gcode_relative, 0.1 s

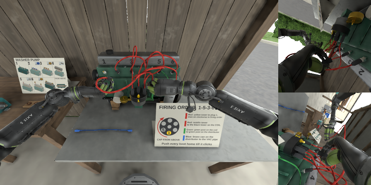R 492 -68 393, 87 44 -24, -45 89 2, 13, tips 15 31 124, 22 60 126, 5 60 125, -10 43 56, -22 42 51. L 510 159 409, 80 -51 32, 36 84 41, 12, tips 16 -33 124, 24 -60 125, 5 -61 126, -10 -43 56, -22 -42 51. Base. Head 0 41. Camera 105 0 678, 75 0 -66, 0 -100 0

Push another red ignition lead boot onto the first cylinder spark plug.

T1 G91 G1 X1.0 Y10.9 Z-9.3 A-0.5 B0.3 C0.2 S0.1
T2 G91 G1 X18.2 Y13.3 Z-0.1 A0.7 B0.6 C0.6 S0.0
